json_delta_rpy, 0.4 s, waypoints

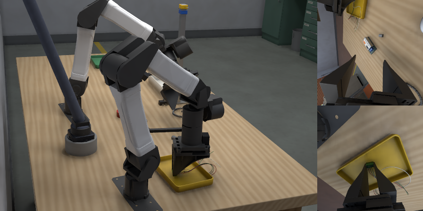R 200 -255 870, 1 -2 -100, 38 93 -1, 19. L 347 18 959, 13 -72 -68, -5 68 -73, 75. Camera -363 -1240 1528, 42 83 -38, 90 -44 4

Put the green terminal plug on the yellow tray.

{"right": {"position": {"x": 0.9, "y": 1.0, "z": -2.7}, "rotation": {"roll": 0.1, "pitch": -0.4, "yaw": 0.3}, "grip": 0.46}, "left": {"position": {"x": 0.1, "y": -0.1, "z": 0.0}, "rotation": {"roll": 0.0, "pitch": -0.1, "yaw": 0.0}}}
